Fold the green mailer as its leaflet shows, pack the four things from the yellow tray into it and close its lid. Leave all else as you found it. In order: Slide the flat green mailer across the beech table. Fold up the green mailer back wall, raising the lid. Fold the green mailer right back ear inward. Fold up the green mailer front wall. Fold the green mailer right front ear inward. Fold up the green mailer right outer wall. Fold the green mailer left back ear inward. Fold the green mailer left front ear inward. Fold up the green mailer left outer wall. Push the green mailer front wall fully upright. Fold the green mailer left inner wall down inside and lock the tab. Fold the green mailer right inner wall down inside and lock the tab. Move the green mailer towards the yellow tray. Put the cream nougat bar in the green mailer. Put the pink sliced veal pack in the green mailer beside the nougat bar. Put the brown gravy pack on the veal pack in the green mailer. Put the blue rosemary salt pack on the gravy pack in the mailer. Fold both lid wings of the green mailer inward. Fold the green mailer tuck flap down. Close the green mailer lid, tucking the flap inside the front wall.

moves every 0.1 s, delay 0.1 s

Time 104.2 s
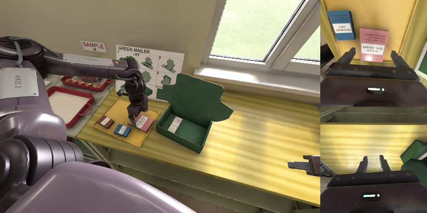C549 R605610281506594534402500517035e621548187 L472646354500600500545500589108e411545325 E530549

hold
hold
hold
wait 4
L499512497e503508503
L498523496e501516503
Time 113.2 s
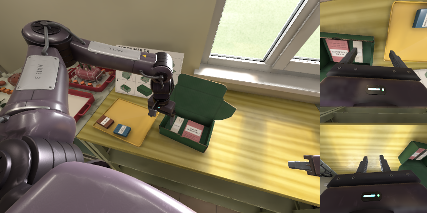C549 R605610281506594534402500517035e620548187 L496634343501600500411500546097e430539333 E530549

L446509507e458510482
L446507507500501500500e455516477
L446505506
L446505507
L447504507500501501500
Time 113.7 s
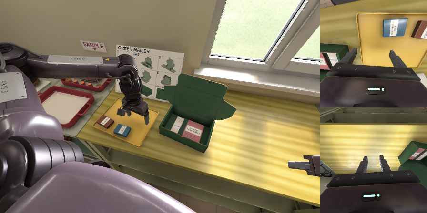C549 R605610281506594534402500517035e621548187 L467638347501600500412501548097e404547321 E530549

L446504507
L446505507
L447506506
L447507506
L449510506e486507477
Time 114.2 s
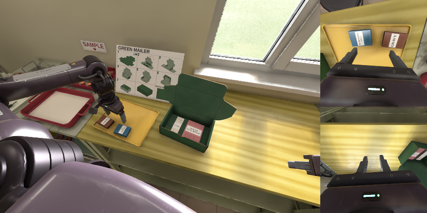C549 R605610281506594534402500517035e621548187 L438641351500600500413500549097e388557303 E530549

L453513506500501500500e490500482
L471508504
L491502501
L501499500501500501500
hold
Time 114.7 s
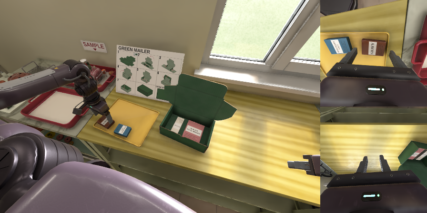C549 R605610282506594534402500517035e621548188 L422646354501600500413501550097e383559294 E530549

L501498498
L500500498
L500510499
L500520499
L500519499
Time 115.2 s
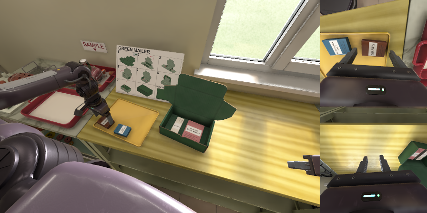C549 R605610282506594534402500517035e621548188 L422649354500600500413500550097e383559295 E530549

L500513499
L500507498
hold
hold
L500499499500501500497
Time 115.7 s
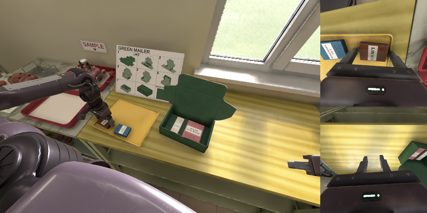C549 R605610281506594534402500517035e621548188 L422654354500600500413500550097e384558296 E530549

hold
hold
hold
L500499499500500500497
hold
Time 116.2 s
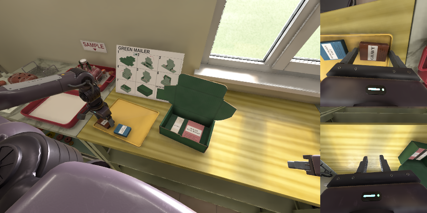C549 R605610281506594534402500517035e621548187 L422654354500600500414500550091e384558296 E530549

L500499499500500500497
hold
L500499499500500500497
hold
L500499499500500500497
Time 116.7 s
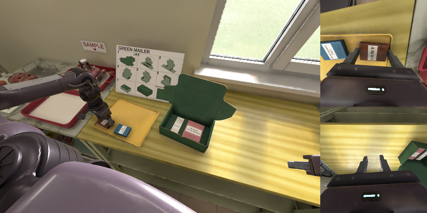C549 R605610281506594534402500517035e621548187 L422654354500600500414500550085e384558297 E530549

hold
L500499499500500500497
hold
L500499498501500500497
hold
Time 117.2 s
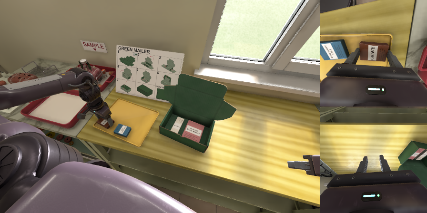C549 R605610281506594534402500517035e621548187 L422654354500600500414500550080e384558297 E530549

hold
L500500499
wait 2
L507480498500499500500
L515463497
L531466495
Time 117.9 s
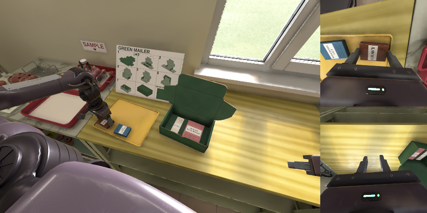C549 R605610281506594534402500517035e621548187 L423651353500600500413500550079e384558296 E530549

L545480493
L553488493
L553491492
L553493491
L553493491500499499500e529489533
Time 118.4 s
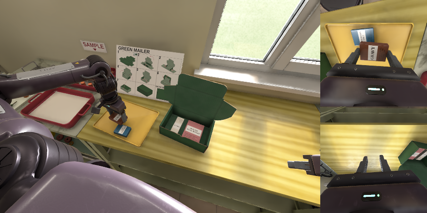C549 R605610282506594534402500517035e621548188 L446640350499600500413499550079e390556307 E530549

L553492492e532487533
L552492492e538487533
L553492492e541483531
L553491492500499500500e547477529
L551490492e547478524
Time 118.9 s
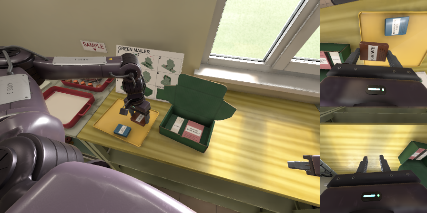C549 R605610281506594534402500517035e621548187 L476636346500600500413500549079e408548324 E530549

L552489492
L552490491500499499500e550486516
L552490491e552484512
L551491492e552487508
L552493491500499500500e552495506
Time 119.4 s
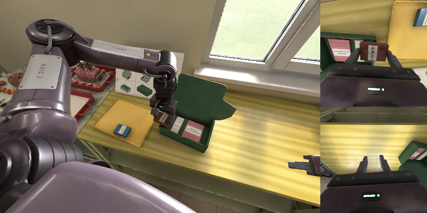C549 R605610281506594534402500517035e620548187 L504631342500600500412500547079e435538334 E530549

L552495491e552500503
L552497491e552501499
L550503492500499499500e552503495
L545507492
L527506495
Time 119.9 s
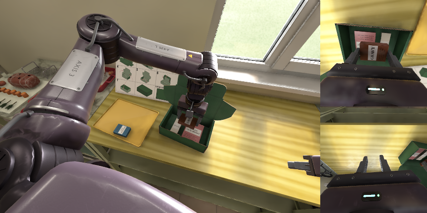C549 R604610281506594534402500517035e620548187 L533630337499600500411499546079e463537335 E530549

hold
hold
hold
hold
hold
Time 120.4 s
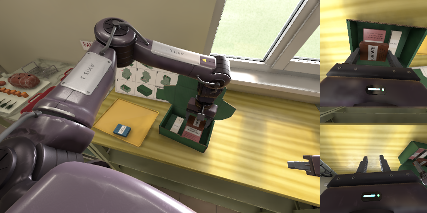C549 R604610281506594534402500517035e620548187 L540632336500600500411500545079e470539333 E530549

L500515500
L499530500
L498535500
L497532500e508516500
L498525499
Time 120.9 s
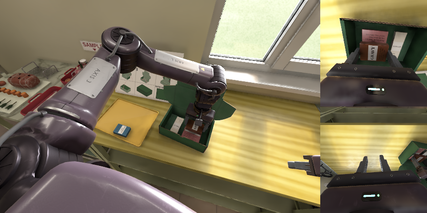C549 R604610281506594534402500517035e620548187 L540642337500600500411500545079e471545334 E530549

L499516499500500500514
L499507500
hold
hold
hold
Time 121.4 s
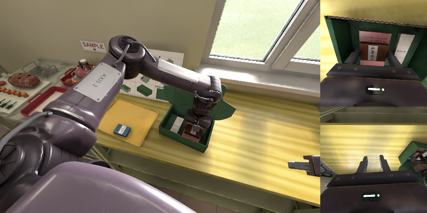C549 R604610281506594534402500517035e620548187 L540650337499600500411500545080e474548334 E530549

hold
hold
hold
hold
L499478499
L497458499
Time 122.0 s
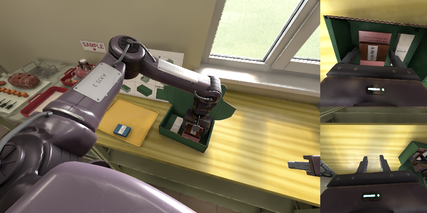C549 R604610281506594534402500517035e620548187 L540650336499600500411499545093e473548334 E530549

L488455499
L476465499500499500500e475479502
L462480501e464486504
L453492501500499500500e457493504
L449500501500498500500
